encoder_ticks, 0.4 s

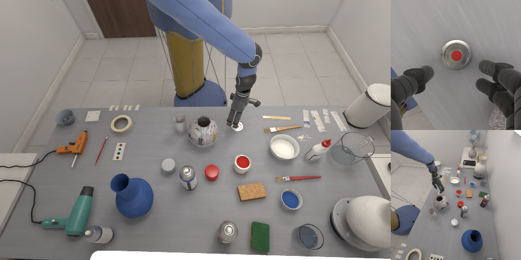R joints -53 138 28 117 -48 9 -134, 661 -363 76, -1 0 -100, 30 -95 0, 64, tips 0 -44 177, 15 42 178, -15 42 178. Torso joints 635. Camera 957 -882 874, -41 34 -85, 69 72 -5
1447,3620,2362,3383,1505,2155,524,64,0,-44,177,15,42,178,-15,42,178,635

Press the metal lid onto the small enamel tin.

1416,3631,2363,3365,1522,2142,523,48,0,-37,176,15,37,178,-15,37,178,635
